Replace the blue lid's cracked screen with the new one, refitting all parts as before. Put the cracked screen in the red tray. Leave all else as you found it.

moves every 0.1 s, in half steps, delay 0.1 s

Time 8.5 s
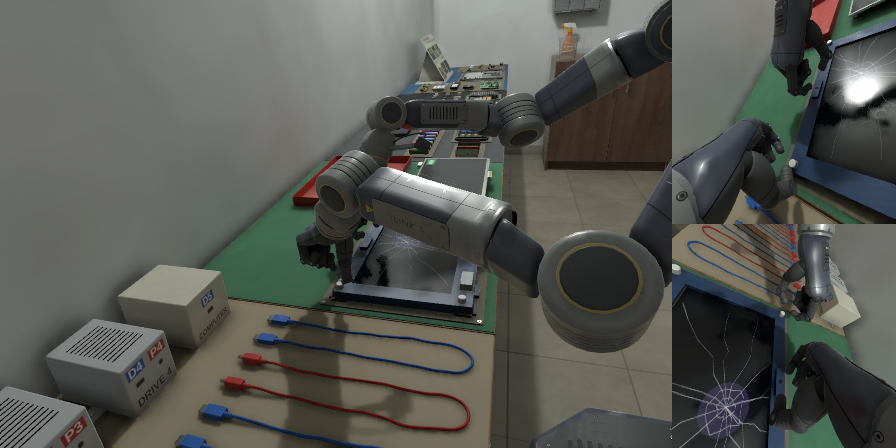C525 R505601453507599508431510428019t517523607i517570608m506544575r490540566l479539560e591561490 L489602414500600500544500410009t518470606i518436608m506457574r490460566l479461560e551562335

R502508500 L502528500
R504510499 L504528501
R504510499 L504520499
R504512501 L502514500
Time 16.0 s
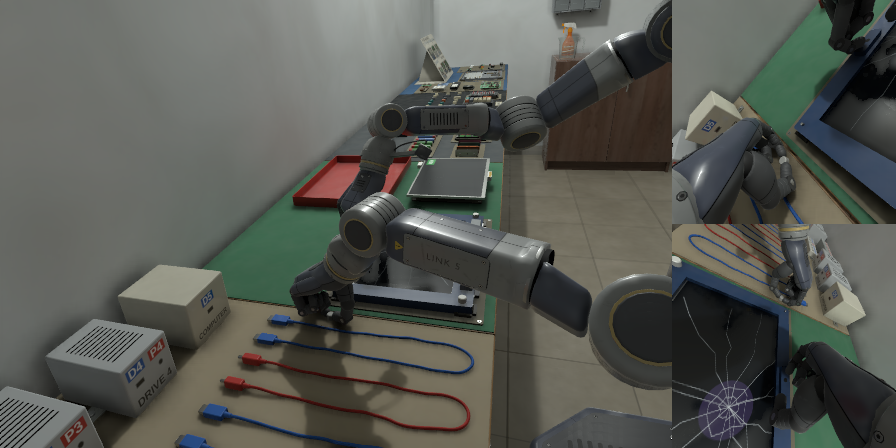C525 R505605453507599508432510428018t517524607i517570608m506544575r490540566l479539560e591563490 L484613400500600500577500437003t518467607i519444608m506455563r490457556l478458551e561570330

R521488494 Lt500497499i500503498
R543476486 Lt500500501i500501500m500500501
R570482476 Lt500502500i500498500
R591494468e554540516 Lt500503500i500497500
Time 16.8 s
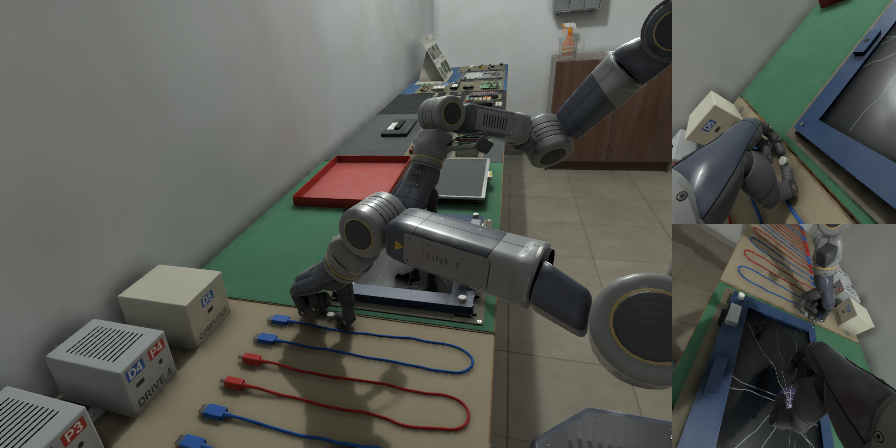C525 R535602443506600508432510428018t517524607i517570608m506544575r490540566l479539560e611577493 L485612400500600500577500437012t518473607i518436608m506456566r490458558l478460552e561570330

R583500471 L502456500t500498499i500499500m500500506r500501506l500501503
R570500476e541524489 L508458500i500501500m500501505r500501505l500500502e490484490
R557500480e532516492 L537468499500506500500t500498500m500501504r500501505l500500502e508496481
R543500486 L568482496500514500500r500500502e531514475
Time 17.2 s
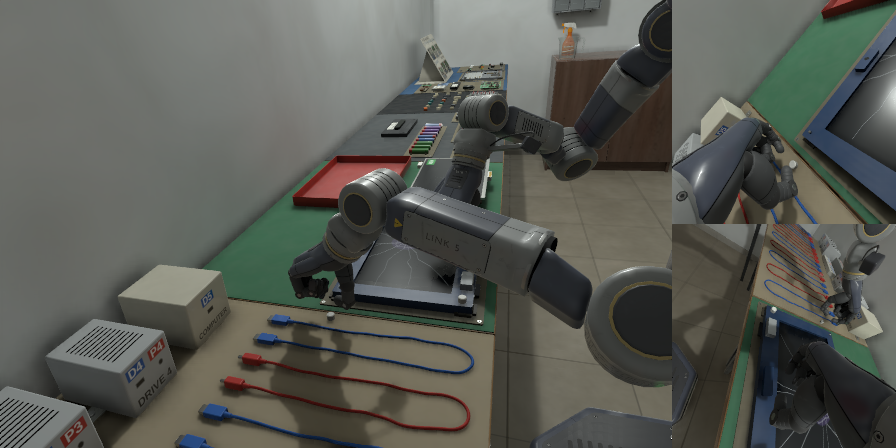C525 R549602438506599508432510428018t517524607i517570608m506544575r490540566l479539560e619582490 L486604400500600500577500436011t518471606i518435608m506456573r490460564l478461556e559568329

R524500492 L589492494500518500500r500500502l501500502e548526472
R509498498 L599496494500520500500r500500501e556530474
R502498500 L600500496500520500500l500500502e559530478
L600500496500520498500l500500502e561528481
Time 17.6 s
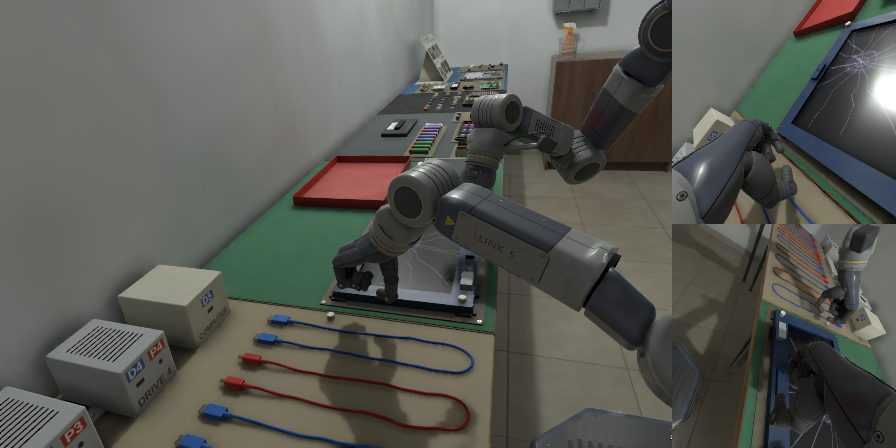C525 R553602436507599508432510428018t517524607i517570608m506544575r490540566l479539560e623584489 L508602399499600500566501425010t518470606i518435608m506456574r490460566l479461558e573574322

L599500494500520498500e560524483
L594500495498520500500e557520486
L582500497498520500500e549514489
R502500500 L570500497500520498500e539508489
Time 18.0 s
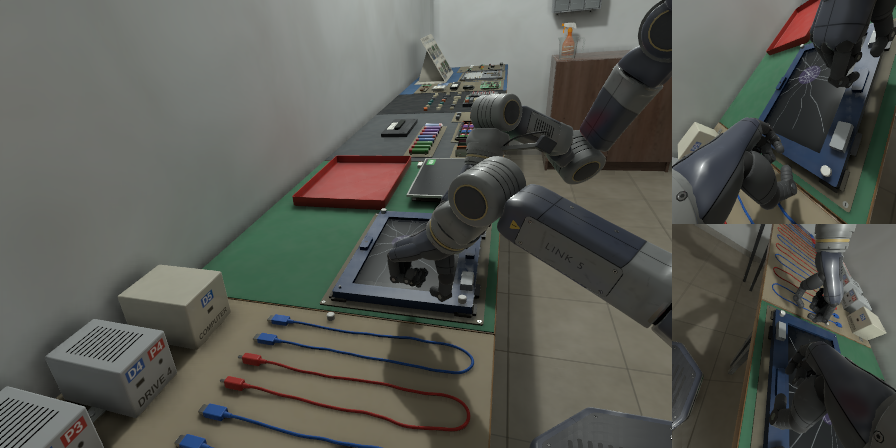C525 R553602436507599508432510428018t517524607i517570608m506544575r490540566l479539560e623584489 L527602398499600500555501416010t517470606i518435608m506456574r490460566l479461560e586579319

L556502496500520498500
L543502498498520498500
L525500499
L510498500500504500500
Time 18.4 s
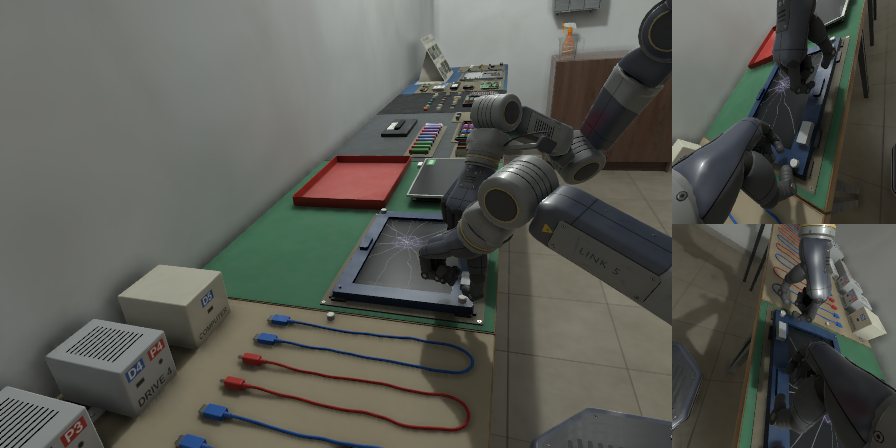C525 R553602436507599508432510428018t517524607i517570608m506544575r490540566l479539560e623584489 L537603397500600500544500410010t517470606i518435608m506456574r490460566l479461560e590579317

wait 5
L502498498
hold
hold
hold
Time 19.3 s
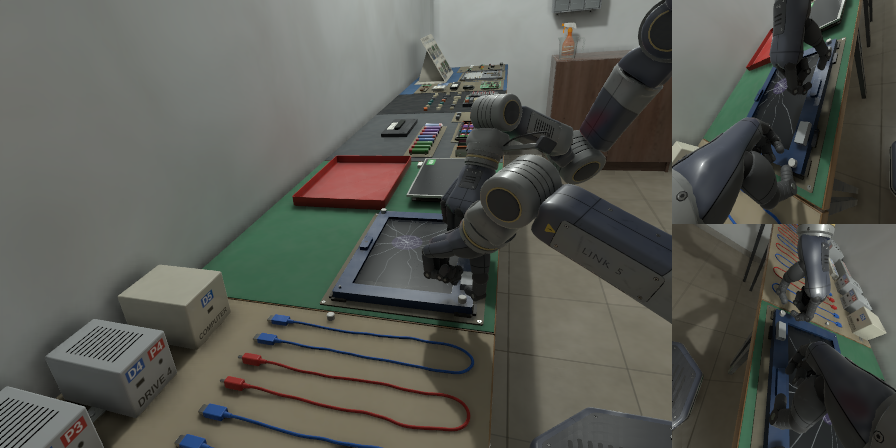C525 R553602436507599508432510428018t517524607i517570608m506544575r490540566l479539560e623584489 L537602397500600500543500410010t517470606i518435608m506456574r490460566l479461560e591579316

R502504500 L504512501
R502508500 L504524501
R502510500 L502524500
R504510501 L502518500
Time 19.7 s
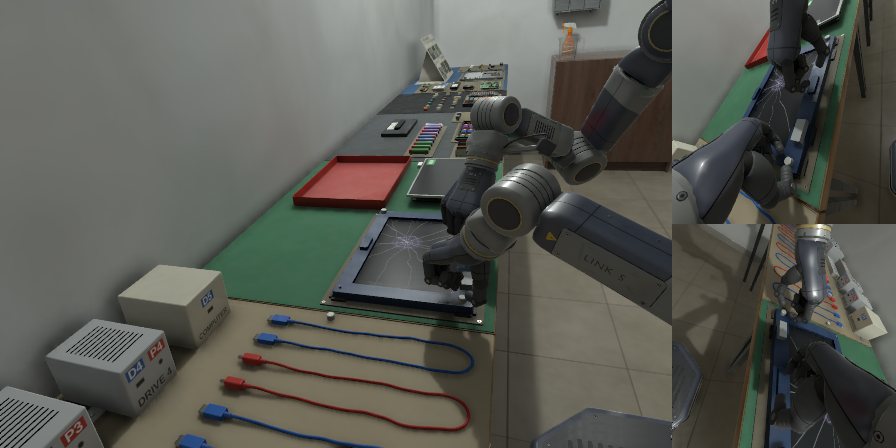C525 R553603436507599508432510428018t517524607i517570608m506544575r490540566l479539560e624585489 L537606397500600500543500410010t517470606i518435608m506456574r490460566l479461560e593580317

R504510499 L502514500
R502508498 L502510498
hold
hold
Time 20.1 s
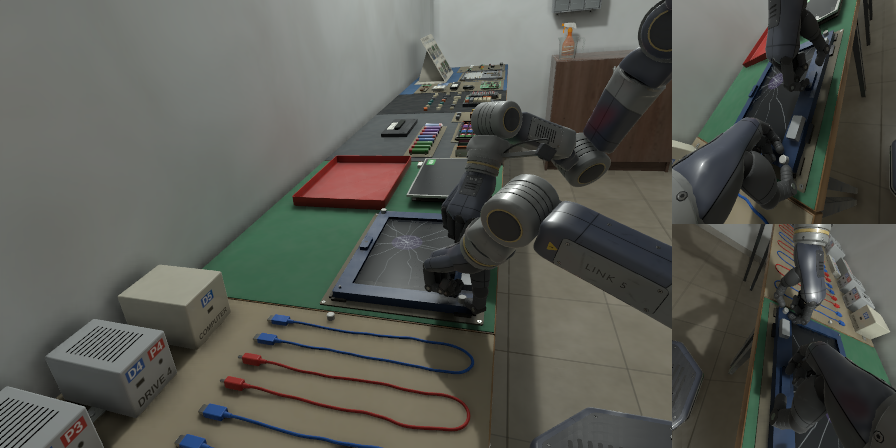C525 R553605436507599508432510428018t517524607i517570608m506544575r490540566l479539560e625586488 L537608397500600500543500410009t517470606i518436608m506456574r490460566l479461560e594581317

hold
Lt500495500i500505500
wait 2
L502500500i500505500
Lt500503500
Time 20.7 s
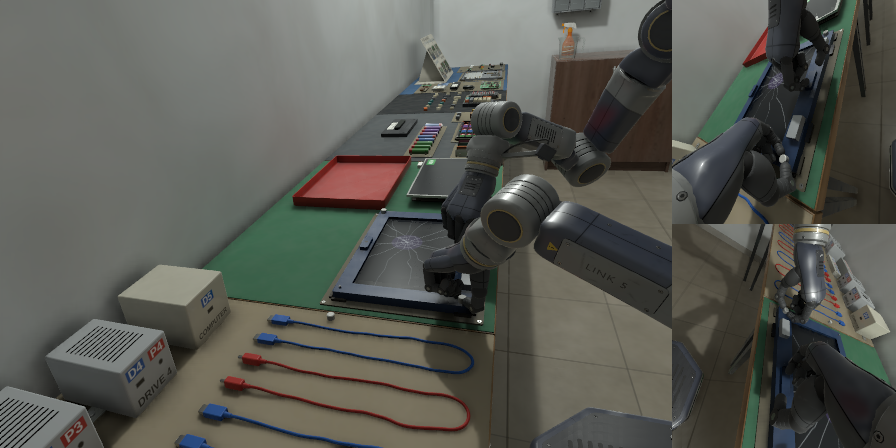C525 R553605436507599508432510428018t517524607i517570608m506544575r490540566l479539560e625586488 L537608397500600500543500410004t517468607i518442608m506456574r490460566l479461560e594581317

Lt500501499i500501499
R502500500 Lt501496497i501503497m500500498r500500498l500500498
Lt501492496i501507496m500500497r500500497l501500497
R502502500 Lt501492496i502508496m500500497
R502504500 Lt501492496i502509496m500500497r500500497l501499497
R502508500 L502498500t501492497m500500497r500500497
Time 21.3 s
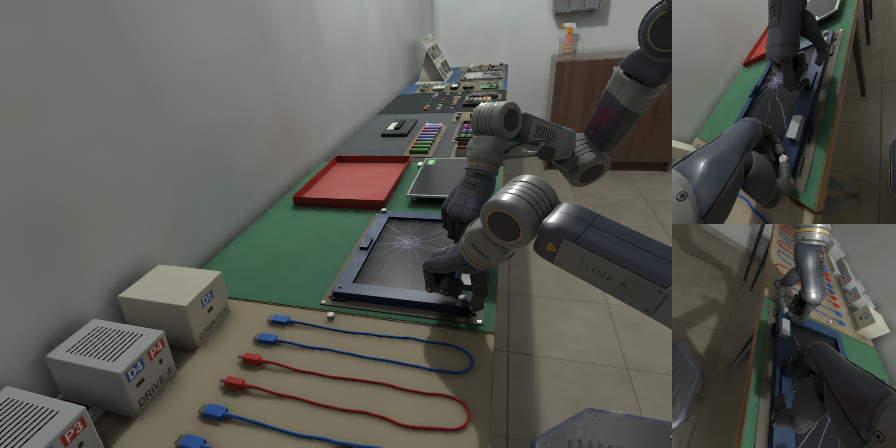C525 R553606436507599508432510428018t517524607i517570607m506544575r490540566l479539560e625586488 L537609397500600500543500410001t518465605i519442607m507456571r490460563l479461557e594581317

R502510500 L502496500i501510496m500500497l500500498
R504512501i499501501 L502494500m500500497r500500497l500500498
R504514501 L502494500m500500497l500500498
R504516501i499502503 L502494500
